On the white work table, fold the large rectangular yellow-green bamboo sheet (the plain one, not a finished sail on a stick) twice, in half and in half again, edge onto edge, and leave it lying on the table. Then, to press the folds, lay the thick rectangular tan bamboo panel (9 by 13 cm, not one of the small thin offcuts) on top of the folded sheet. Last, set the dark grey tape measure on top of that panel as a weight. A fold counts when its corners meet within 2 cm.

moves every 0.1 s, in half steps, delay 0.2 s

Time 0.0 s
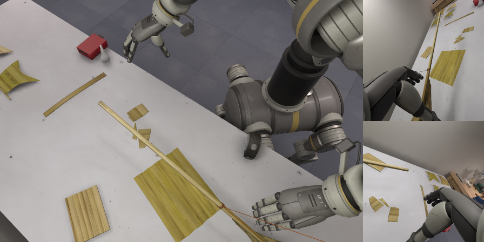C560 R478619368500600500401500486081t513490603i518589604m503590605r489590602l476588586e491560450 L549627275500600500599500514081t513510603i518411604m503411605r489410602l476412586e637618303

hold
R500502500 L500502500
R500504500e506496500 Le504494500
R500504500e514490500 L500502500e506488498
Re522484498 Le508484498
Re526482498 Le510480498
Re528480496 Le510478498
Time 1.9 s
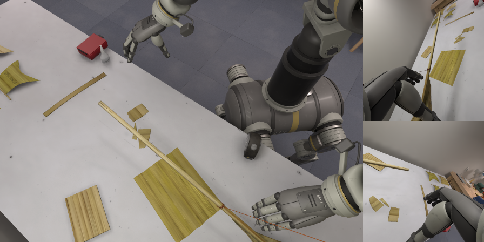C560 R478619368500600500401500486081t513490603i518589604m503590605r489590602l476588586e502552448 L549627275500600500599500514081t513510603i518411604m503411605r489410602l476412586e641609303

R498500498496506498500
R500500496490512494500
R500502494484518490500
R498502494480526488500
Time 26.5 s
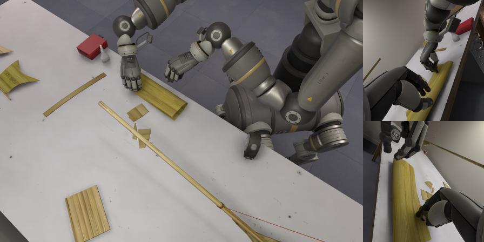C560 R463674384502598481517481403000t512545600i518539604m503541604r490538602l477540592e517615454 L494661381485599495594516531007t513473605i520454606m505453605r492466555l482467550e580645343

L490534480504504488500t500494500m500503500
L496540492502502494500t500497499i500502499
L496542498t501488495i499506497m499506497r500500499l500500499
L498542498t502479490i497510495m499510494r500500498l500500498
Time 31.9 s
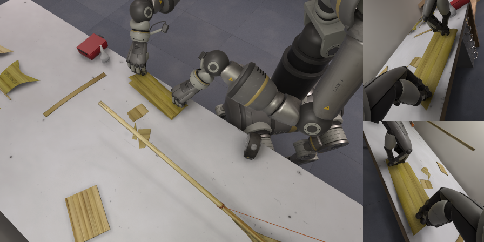C560 R467672397500600500481500402000t512548599i517536603m504532600r490538602l477540592e521616477 L500675369499600499596502528000t512459602i519464603m504462603r492463547l482465543e590645336

R498540498
R498538500
R500540504 L500532500
R500540508 L500520500
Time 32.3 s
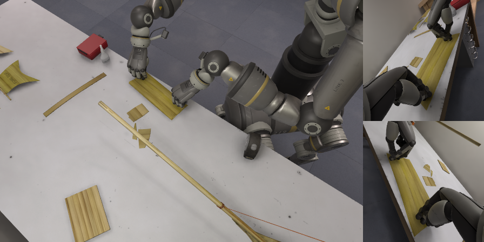C560 R467675396499600499481498402000t511548599i517533601m504532600r490536601l477540592e522617474 L500675369498600499596502528000t512459602i519464603m504462603r492463547l482465543e590645336

Ri498487492 L496494502
L488462508
L464450524
L436472549e428496539
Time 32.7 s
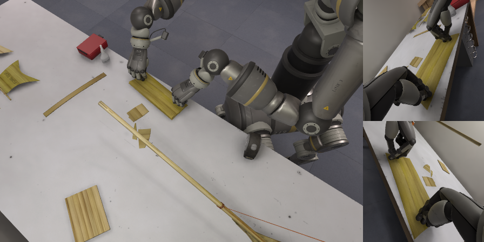C560 R467675396499600499481499402000t511548599i517532601m504532600r490535601l477540592e521617474 L499669371500600500596500528000t513458602i520463604m505462604r492463547l482465543e588645336

L425496557e418490537
L433506551e422482517
L452518534e442480497
L474532516t501491496i498503498m500504497r500500499e472486490
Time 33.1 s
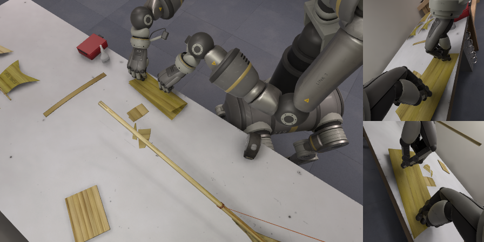C560 R467675396499600499481499402000t511548599i517532601m504532600r490535601l477540592e522617474 L486667381500600500596500528000t513458602i520463604m505462604r492463547l482465543e572643343

L490542504t500495498i500501500m500502499r500499498l500500498e496496494
L496544502t499497498i500501500m499501499
L496542500t501484491i497510495m498509495
L498538502t504472481i493517491m498515490r499500500l500500501
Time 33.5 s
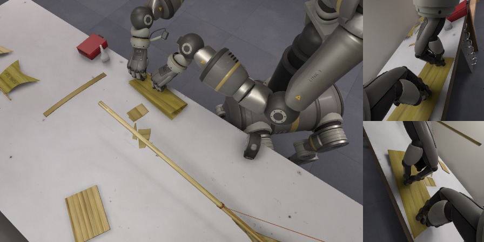C560 R467675396499600499481499402000t511548599i517532601m504532600r490535601l477540592e522617474 L483674383500600500596501528000t513459602i521461605m505461604r492463546l482465541e569642342

L502540498t505468477i494518489m498516489
L502540496t505467477r500501501
Lt506467477i494517489
Li493516490
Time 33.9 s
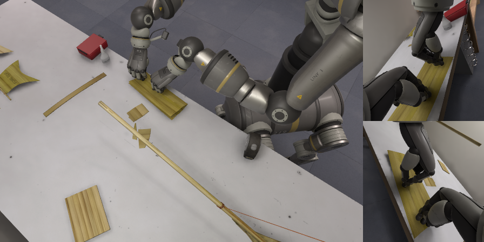C560 R467675396499600499481499402000t511548599i517532601m504532600r490536601l477540592e522617474 L482675383497600500596502528000t513460602i519464603m505464602r491463546l481465542e569641342

hold
Lm499510493
Lt506472479i494513491m499509494
R500532510 Li494513492
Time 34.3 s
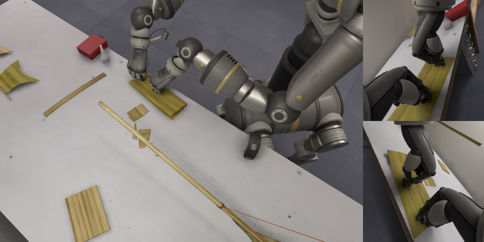C560 R467675396499600499481499402000t511548599i517532601m504532600r490535601l477540592e522617474 L481675383497600501596503528000t512456601i518466602m504468600r492464547l481465542e569642342

R500518510
R500494510
R500460508 Lt507472480
R502450508500506500500i497484490
R506476514500516500500
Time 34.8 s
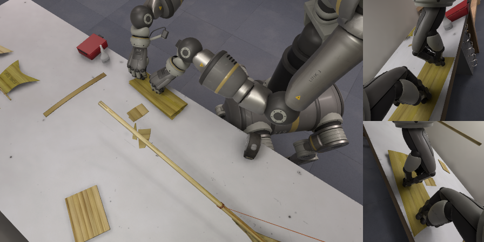C560 R467671397500600500481500402000t511548599i517536603m504532600r490538602l477540592e521616477 L481675383498600501596502528000t512456601i518467602m504469600r492464547l481465542e569642342

R508512516500518498500
R504534508
R498544502t504512493i499491495m500503501r500504500l500502500
R498546498t503508497i499494496m499504502l500504500
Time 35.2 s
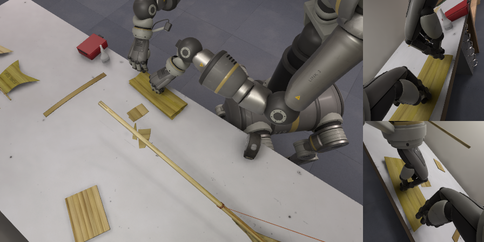C560 R469671400500600500471500404000t512548599i518536603m504532600r490538602l477540592e523616481 L481675383498600501596502528000t512456601i518467602m504469600r492464547l481465542e569642342

R498542498t505517489i498485490m500499500r500499500l500499500
R498540502t507523483i499482489m500498500r500498500
R500544508t507524482i499485491
Rt507524482r500497499
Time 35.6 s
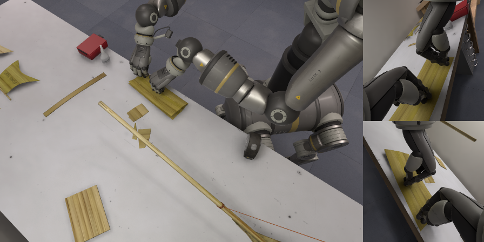C560 R468675399499600499472499404000t510547600i516533601m504533600r490538601l476542592e524618478 L481675383497600501596502528000t512456601i518466602m504469600r492464547l481465542e569641342

R502542512i498488493
hold
hold
R502530514r501498500
R502516514
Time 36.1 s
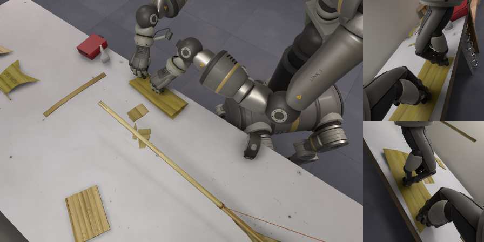C560 R468675398499600499471498404000t511548599i517531600m504532600r490535600l476540592e524618478 L481675383497600501596502528000t512455601i518466602m504469600r492464547l481465542e569642342

R502488510 L510526502
R502458510i498486491 L512510502
R498430518494498502500i497484490m500498499 L510484500
R500424536490496504500 L506454500
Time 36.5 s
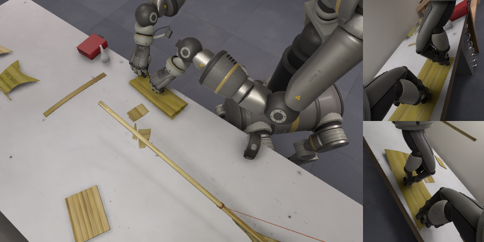C560 R468673400501600500471501404000t511549598i517535603m504532600r491533600l476540592e523617481 L482675383499600501596501528000t512455601i518466602m504469600r492464547l481465542e569642342

R505454566484494504500e523478570 L502434500
R505492588478492504500e541490576 L502434498
R505510592476490504500t503508496i499494496m499504502r499506501l500504500 L510446480498496502500
R503512580480492504500t502503500i500497497m499505503r499507501 L522458460496492506500e514494468
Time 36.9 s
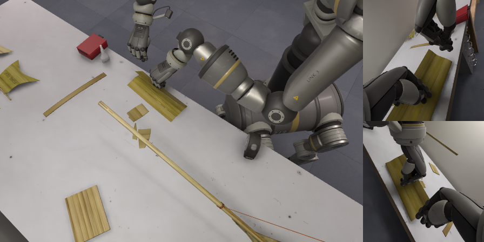C560 R469660410497600491475491404000t511549598i517535603m504532600r491533600l476540592e528613496 L483664383499600500596500528000t512455600i518465603m504469600r492464547l481465542e566641342

R503510556486494502500t501498503i501500498m499507503 L535480434496486510500e539500450
R502508534490496500500t501498503m498507503 L543498414494482514500t502495498i500500499m500496501
R502508516t500489505i500504500m498508503r500502501 L549508408492482514500t501499500i500498499m500494502r500499498l500499499
Ri500503500m499506503 L547506408492482514500t501500502i501498499m500494502
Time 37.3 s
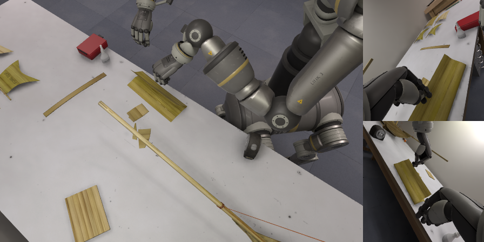C560 R469661425495597477481477405000t512549600i519537602m504535601r490540601l476543592e535613504 L488655372493600497593507535000t512455600i519465603m504468600r492464547l481465542e574641332

Rt499489504 L541510406492482516500t500498500i500500499m500496502l500499499
Rt499490504 L531514402492484516500t499507503i501497501m500494504r499499499e569480439
Rt498490504i501501501 L509520402492486514500i501498501r500500502l501501501e549476446
Rt498489504i502502501m499506503 L485526404492488512500r500501503l501502503e530478460
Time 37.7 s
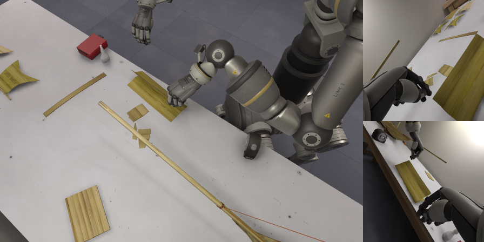C560 R469661426495597476481475405000t512548601i519539602m503537601r490541602l476543592e535613504 L497656351482598490586521547000t513454601i520462603m504464600r492463545l481464541e590638319

Rt497488504 L467534408492490512500t498507502r500502504e512482474
Ri501502501r500501500 L457536412492490512500i501499501m499495503l501501503e498486482
Ri501502501 L453536414492492510500t497507502r500501502
L451536416492494510500i501499501
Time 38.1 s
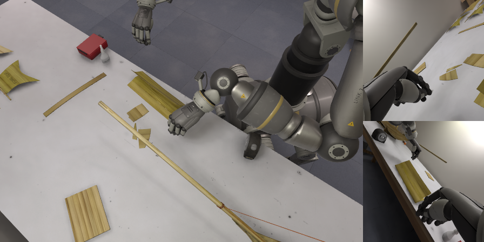C560 R469661426495597476481476405000t512548602i520539602m503537601r490541602l476543592e535613504 L493662330473595482579532552000t513455601i521461603m504464601r492465549l482466544e593634312

L447534417492494512500r500500501
Rt496489503 L443530419492496512500l500500501
Ri501502501 L435522427492502512500
L427516437492506512500t497506502e448490499
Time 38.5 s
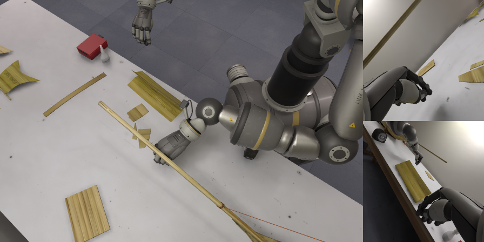C560 R469661426495597476481476405000t512547602i521540602m503537601r490542602l476543592e535613504 L481668311466591475573542554000t513455601i521461604m504464601r492465550l482466545e588633311

L425510445492510512500i501499501
Rt496492503i501500501m500505502 L430506453492510510500
L450504467494508508500
Rt495489504i501502501 L470502480t496508502i501498500m500494504
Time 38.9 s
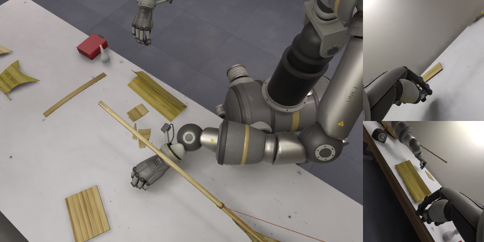C560 R469661426495597476481476405000t512547602i521540603m503537601r490542602l476543592e535613504 L465671297457586472572551547000t513455601i522460604m504464601r492465550l482466546e577631312

Rt495489503m499505503r499501500 L486502490498502502500r500501501l500501501
Lr500501502
R500502500i501502501 Lt496506502i501499500m499495503r500500501
hold
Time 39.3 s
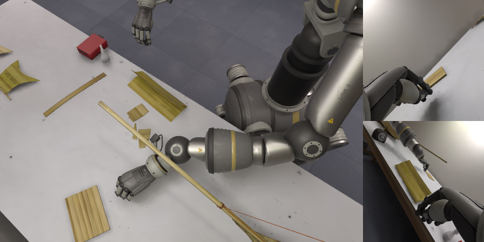C560 R469661426495597476481476405000t513547602i521540603m504538601r490542602l476543592e535613504 L459671293454584471572555544000t513456601i522460604m504464601r492466551l482466546e573630313

Ll501500499
Lr500500499
R500502500i501501500 L502502500m500495503
R500504500
L502502500
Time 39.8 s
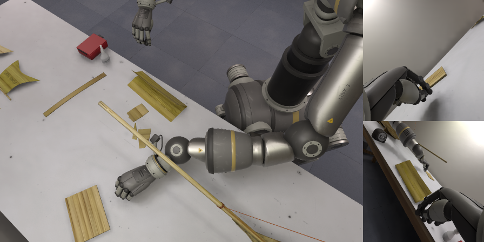C560 R469661426495597476481476405000t513546602i522541604m503537601r489543602l476543592e535613504 L459671293454584471571555544000t513456601i522460604m504464601r492466551l482467546e573630313

Rm500505503
hold
hold
hold
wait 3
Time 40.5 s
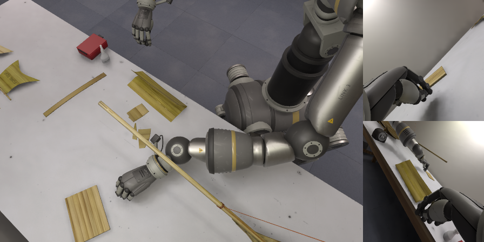C560 R469662426495597476481476405000t513546603i522541603m504538601r489543602l476543592e535613503 L459672293454584471571555544000t514456601i523459605m504464601r492466551l482467546e574631313

Ri499500500 Li501499501
hold
hold
hold
Ri501500500
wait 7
Lt495506501
hold
Ri500501500
Lt495506502
hold
Rt494491502
hold
Lm500495503
Rt495494502i500499500
Lt496504501i502498501m500496502
Lt505501500i505489503m500490505r500500501
Rt494491502i499501500 Lt523492494i507463502m501465511r500502516l501501506
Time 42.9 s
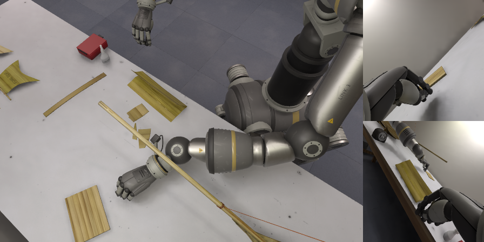C560 R469662426495597476481476405000t513546603i522541603m504538601r489543602l476543592e535613503 L459672293454584471571555544000t514456601i523459605m504464601r492466551l482467546e574631313

Lt533480483i506440490m500436504r497481544l498496527
Lt530469471i499436477m500425486r492437545l490469541
Ri500499500 Lt510464465i496455476m499443478r494413515l481436524
Rt495494502 Lt499474474i498477483r496429489l484438503
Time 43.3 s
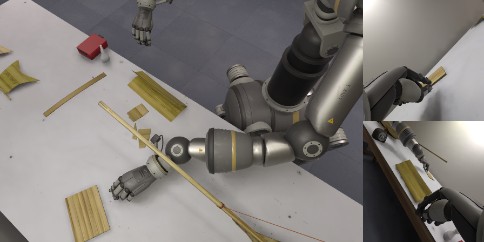C560 R469662426495597476481476405000t513545602i522542603m504537601r489543602l476543592e535613503 L459672293454584471571555544022t545440587i530405601m504405608r489450594l482463573e574631313

Lt499486484i498493493l494464490
Rt494491502i500501500 Lt499496495i498506504m500502501r500492493l500491494
Lt502501501i495525511m500519510r501509506
Lt504503503i495541506m500539509r503530512l504512505
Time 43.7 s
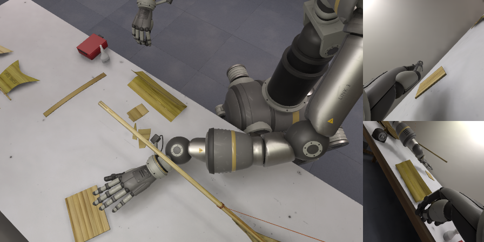C560 R469662426495597476481476405000t513545603i522541604m504537601r489543602l476543592e535613503 L459672293454584471571555544022t546414561i527383586m504375590r485380584l465405579e574631313

Rt494494502i500499500 Lt505505505i495538498m500544500r503545506l506528503
Lt505504503m500532495r503540499l506533498
Lt504502502r501525493l504525493
Rt494491502i500501500 Lt503501501i499504497m500506498
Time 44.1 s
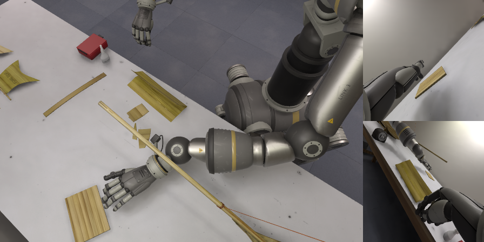C560 R469662426495597476481476405000t513545603i522541604m504537601r489543602l476543592e535613503 L459672293454584471571555544000t550418566i520428591m504422596r488424594l471430582e574631313

Lt502501501m500504498
Ri500501500 Lt501501501
Ri500499500 Lr500501500
R500498500t494492502 L500498500
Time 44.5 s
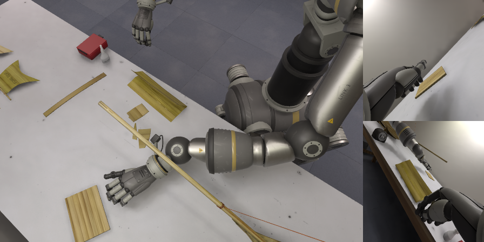C560 R469662426495597476481476405000t513545603i522542604m504537601r489543602l476543592e535613503 L459672293454584471571555544000t554419567i519432588m504429593r489434589l473442577e574631313

R500496500t494494502i500498500
Re494506510 L500498500e502508486
R500498500t494491502i499500500e492512516 L500498500e504516478
R498500500500500500500t494490502i499501500e490516518 Le504520476
R498494500e488516520 L496492498500500502500e504520476
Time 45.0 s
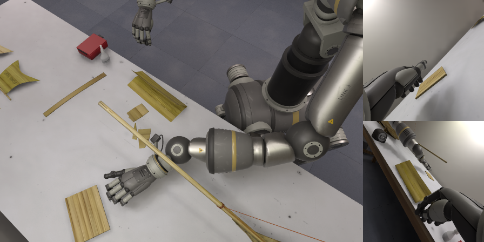C560 R469662426496597476481476405000t513545603i523541604m504537601r489543602l476543592e534615505 L459672293454584471572554544000t554420567i519432588m504429593r489434589l473442577e574632311

Rt494491503e486520520 Le504524474
R500498500t494494501i500498499e484522522 Le502528472
Re482524522 Le502528470
Rt494492502i500499500e482524522 L500496500e500528470
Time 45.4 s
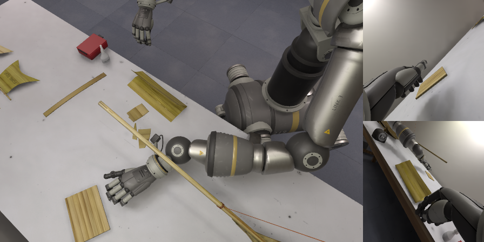C560 R469661426495597476481476405000t513545603i522542604m504537601r489543602l476543592e532619510 L459671293453584471571555544000t554420567i519432588m504429593r489434589l473442577e574638305

Rt494494502i500499500e482524520 Le500528472
Re482526520 Le498526472
Rt494491502i500501500m499506503e482526518 Le496526472
R500500500e480526518 L500500500e496526474
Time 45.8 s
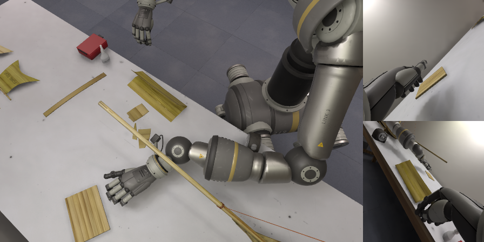C560 R469661426495597476481476405000t513545603i523541604m504537601r489543602l476543592e528625514 L459671293453584471571555544000t554420567i519432588m504429593r489434589l473442577e574644299

Re482524516 Le494524474
R500500500i499500500e484522512 L500500500e494520478
R500500500t494492502e486520510 L500500500e494516482
Rt494494501i499498499m500505503e488516508 Le496514486
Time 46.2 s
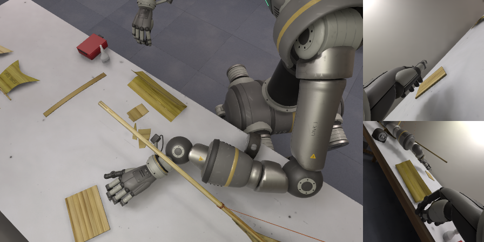C560 R469661426495597476481476405000t513544603i522542604m504537601r489543602l476543592e524630518 L459671293453584471571555544000t554420567i519432588m504429593r489434589l473442577e573649293

R500504500e490512506 L500504500e496512490
Re494510502 Le498508492
Rm499505503
hold
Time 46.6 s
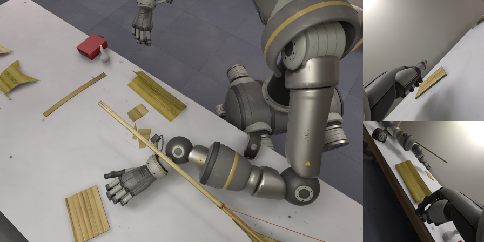C560 R469662426495597476481476405000t513544602i522541603m504537600r489543602l476543592e522633519 L459671293453584471571555544000t554420567i519432588m504429593r489434589l473442577e572651291

L500504500500500498500
L500506500
hold
Rt495494502
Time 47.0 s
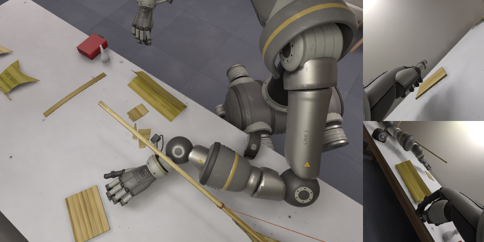C560 R469661426495597476481476405000t513544602i522541603m504537600r489543602l476543592e522633519 L459671293454584471571555544000t554420567i519432588m504429593r489434589l473442577e572651291

Le502510508
Le506526522
Le506538532
Le506540538
